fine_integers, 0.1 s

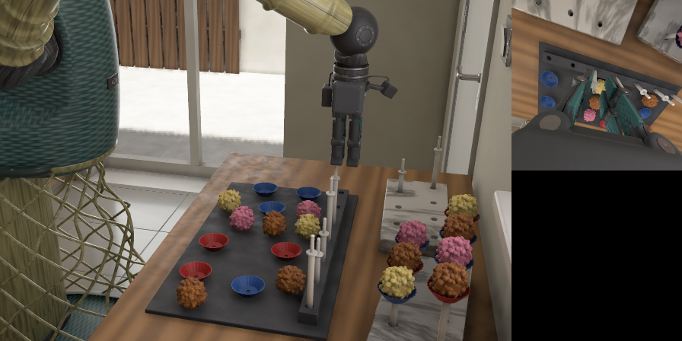R 787 -271 182, 0 0 -100, -3 -100 0, 22. Base. Camera 842 -1386 627, -18 90 -40, 98 20 0
78654,-27138,18157,-31382,496,-9,2203,0,0,0

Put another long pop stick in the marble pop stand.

78651,-27129,16469,-31398,489,-24,2200,2,0,2
